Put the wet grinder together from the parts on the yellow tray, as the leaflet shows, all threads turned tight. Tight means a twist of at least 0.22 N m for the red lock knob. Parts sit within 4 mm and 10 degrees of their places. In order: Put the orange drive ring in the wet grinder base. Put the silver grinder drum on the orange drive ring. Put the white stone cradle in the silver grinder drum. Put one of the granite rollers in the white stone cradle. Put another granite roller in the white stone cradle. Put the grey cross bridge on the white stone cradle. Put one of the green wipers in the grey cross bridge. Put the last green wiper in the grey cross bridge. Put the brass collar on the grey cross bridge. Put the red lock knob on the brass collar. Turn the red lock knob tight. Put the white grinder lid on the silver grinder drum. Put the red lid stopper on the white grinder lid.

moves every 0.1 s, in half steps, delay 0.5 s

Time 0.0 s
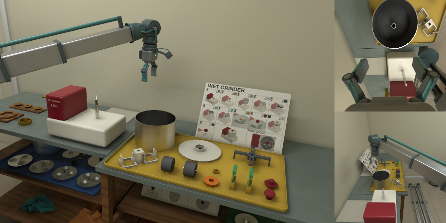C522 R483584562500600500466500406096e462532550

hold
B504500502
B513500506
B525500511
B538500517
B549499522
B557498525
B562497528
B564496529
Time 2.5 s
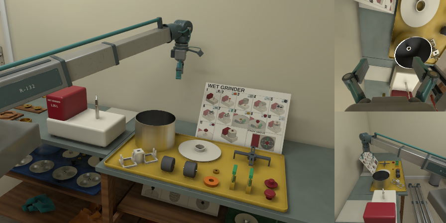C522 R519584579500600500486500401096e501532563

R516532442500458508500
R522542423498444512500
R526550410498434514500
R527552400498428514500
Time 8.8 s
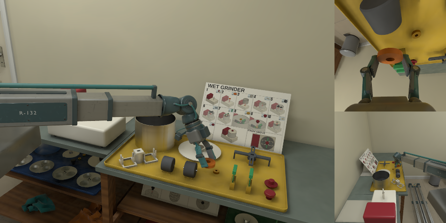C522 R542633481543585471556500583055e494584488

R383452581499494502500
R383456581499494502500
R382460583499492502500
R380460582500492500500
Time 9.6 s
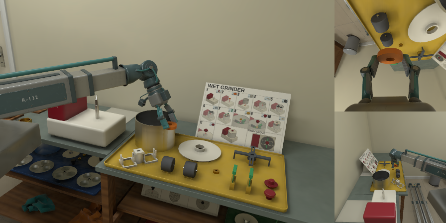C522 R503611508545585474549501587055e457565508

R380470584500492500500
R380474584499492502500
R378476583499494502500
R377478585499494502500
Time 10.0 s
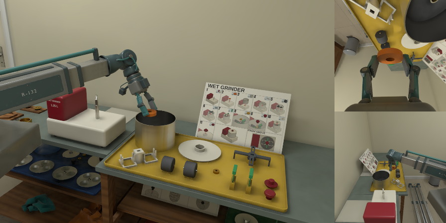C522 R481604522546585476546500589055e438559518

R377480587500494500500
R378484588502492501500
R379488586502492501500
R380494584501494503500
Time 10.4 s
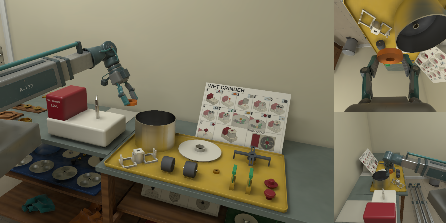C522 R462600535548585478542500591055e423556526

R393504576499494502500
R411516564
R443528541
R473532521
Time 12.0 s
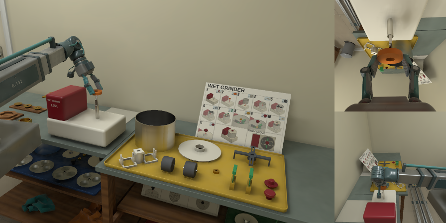C522 R420601564549585482534500594055e386557551

R500542500
R500534500
R500534500
R500542500
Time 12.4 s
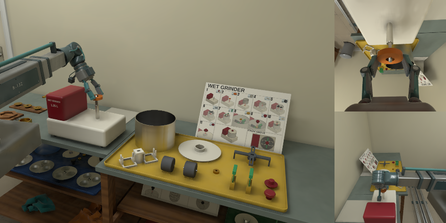C522 R421610565550585482534500594055e386564551

R500552500
R500558500
R500560500
R500556500
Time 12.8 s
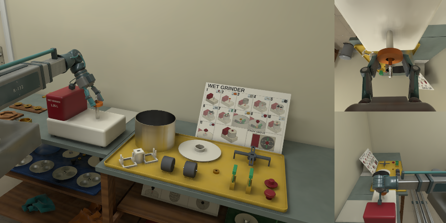C522 R421617565549585482534500594055e386570551

R499544502
R498532499
hold
R500506500
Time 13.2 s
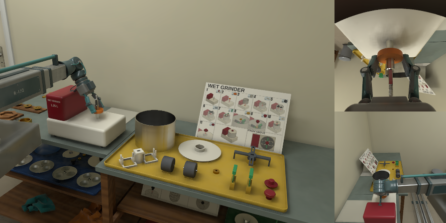C522 R421627565550585482534500594055e386578551

hold
hold
R500502500500500500519
hold
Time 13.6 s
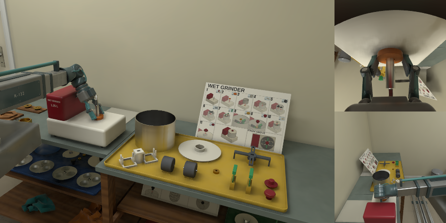C522 R421633565549585482534500594055e386584551

hold
hold
hold
hold
hold
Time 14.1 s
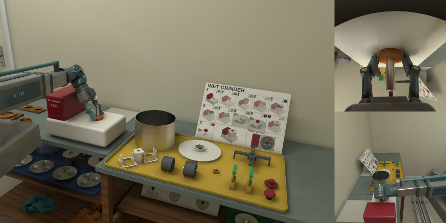C522 R421634565549585482534500594065e386584551

hold
R500486500
R500470500
R500440500
R500414500
R500384500
R505370497502500501466
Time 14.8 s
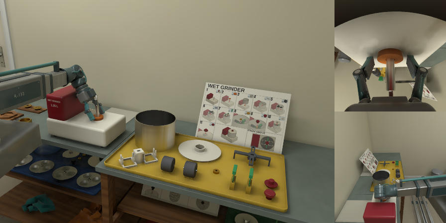C522 R421633565549585482534500594074e386583551

R527378487505498506500
R554400473508494509500
R590440455514490517500
R615472441517486520500
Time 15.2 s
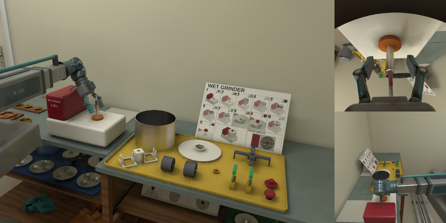C522 R420620565549585482534500594074e386572551

R627494435520484523500
R632500434522484524500
R632500434521486526500
R632502432521486526500
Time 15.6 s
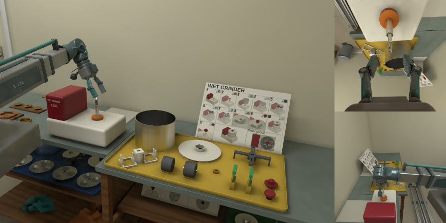C522 R428601561545589488532497595046e395555545

R630506433519488525500
R630514433519488525500
R625528434519490525500
R620546439518490522500
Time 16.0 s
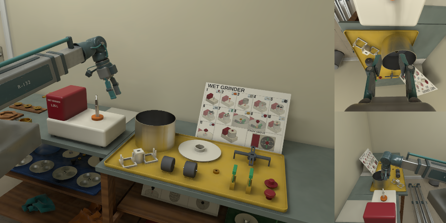C522 R451600549531595503524489597040e420552527

R595566452513492519500
R565578466508494513500
R535570482
R513552492
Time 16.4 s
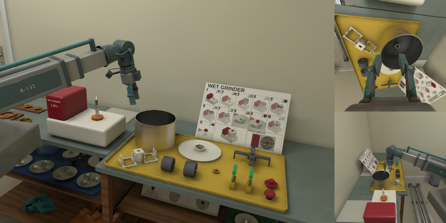C522 R471602539517597515519482597040e440551516

R503528499
hold
R500502500
hold
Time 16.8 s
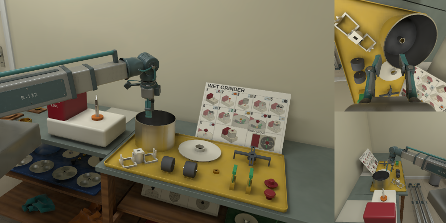C522 R487613531504597523517476596040e463560505

hold
R500512500
R500526500502500501500
R500548500
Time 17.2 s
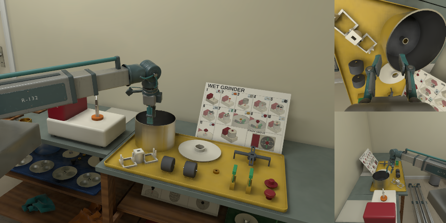C522 R488619530504597524517476596040e465565503

R502566501
R500578500
R500582500
R501582498
R501580498
R500566500
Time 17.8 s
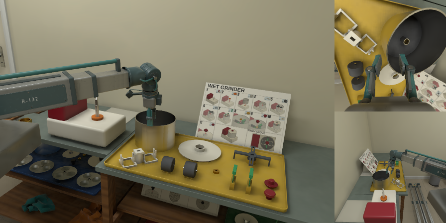C522 R488622530504597524517475595040e465569503

R500546500
R498524499
R500510500
hold
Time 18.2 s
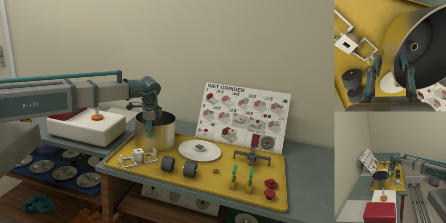C522 R488637530504597524517475595040e465581503

R500500500500500500460
hold
hold
hold
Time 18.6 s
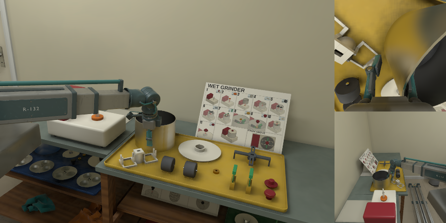C522 R488646530504597524517475595040e465589503

hold
hold
hold
hold
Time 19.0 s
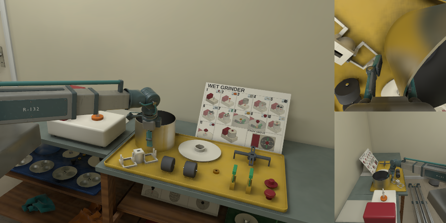C522 R488646530504597524517475595034e465589503

R500488500
R500476500
R500462500
R498456499
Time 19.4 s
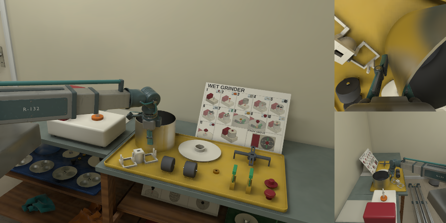C522 R488647530504598521517478596012e465589504

R499462502
R500466500
hold
hold
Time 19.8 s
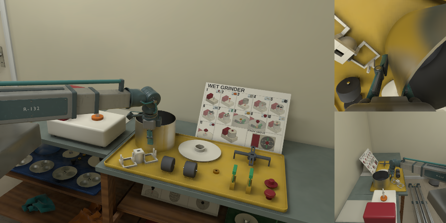C522 R489646530503598520517479596012e465587505

hold
hold
R498490499513500498500
R498482499516500497500
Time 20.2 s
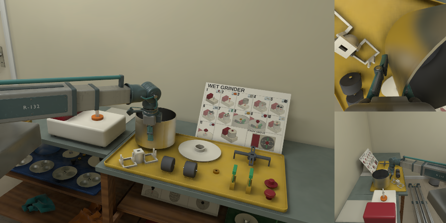C522 R489641530503598520517480597012e466583505

R498470499518500497500
R491446501516498497500
R482418505515494498500
R469398507513488498500
R455388511511482497500
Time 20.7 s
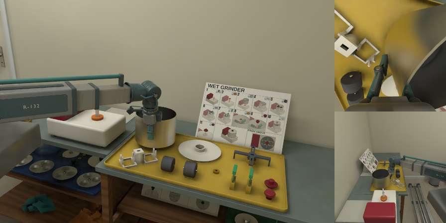C522 R489640530503598521517479596012e465583504

R443388514509478497500
R434390517509474497500
R429394520511472499500
R423398520511470499500
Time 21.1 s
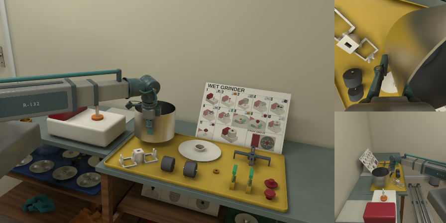C522 R487632530503597523515477596012e464578504

R420400521511470499500
R418404523510468501500
R416408522510466501500
R411414523508464500500
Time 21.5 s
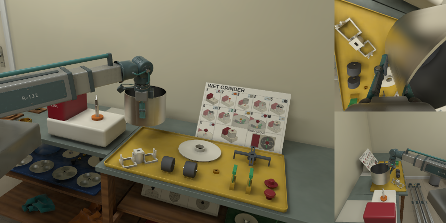C522 R475611534501597523499477597012e455559506

R404422525508462500500
R397432527510460501500
R397452527510460503500
R402476526510462503500
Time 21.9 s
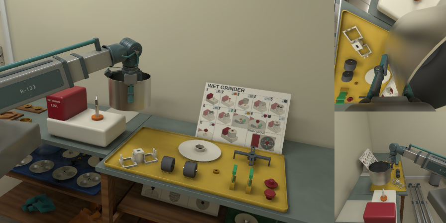C522 R461596537496597522479477595012e445546509

R425500520509470505500
R455518511509482505500
R484518503
R499508497
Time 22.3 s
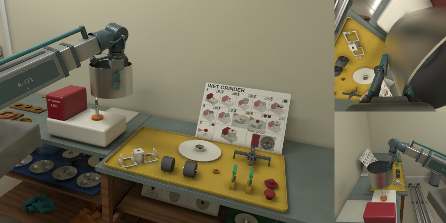C522 R446586542493598520459479589012e435539512

R503498499
R501492498
R500490500510500509500
R500490500509500511500
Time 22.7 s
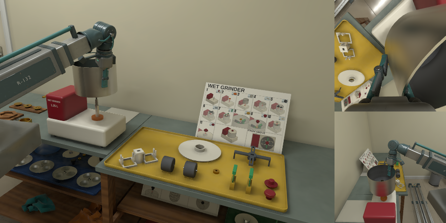C522 R434587545491598518444480581012e424539516

hold
hold
R499490497510500507500
hold
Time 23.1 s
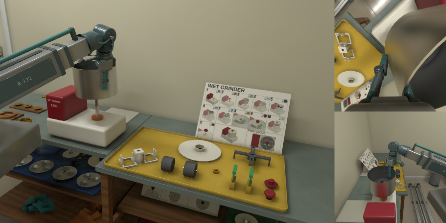C522 R434589545491598518445480581012e424541516

hold
hold
R498490499508500507500
hold
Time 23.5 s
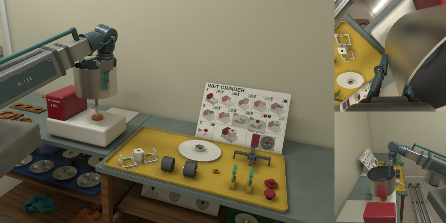C522 R434589545489598518445479581012e425541516

R498500499510502509500
R499512497510502509500
R499530497
R499542497
R498548499
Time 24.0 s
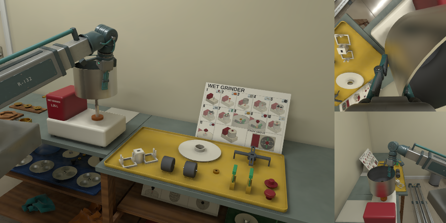C522 R434589545488598519445478581012e425541516

R498546499
R498536499
R499526497
R499520497
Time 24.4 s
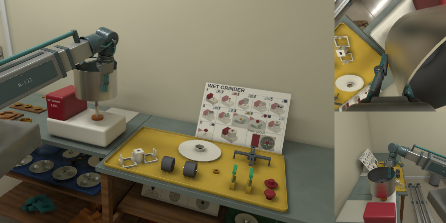C522 R434594545487597518446477581012e425546516

R499520497
R498528499
R498540499
R499544497
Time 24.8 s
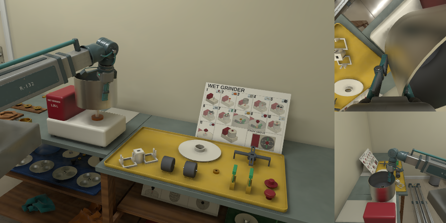C522 R434603545487597518446478581012e425554516

R501544498
R501530498
R501518498
R499504497
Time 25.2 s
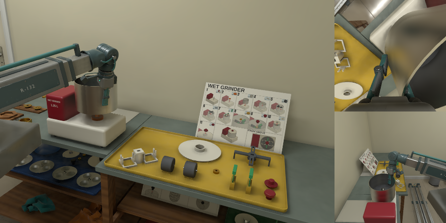C522 R434609545487597519446477581012e425557516

hold
hold
R498490499
hold
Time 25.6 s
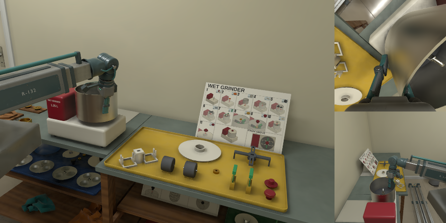C522 R434618545487597518446478581012e425565515

R498500499498500499528
hold
hold
hold
hold
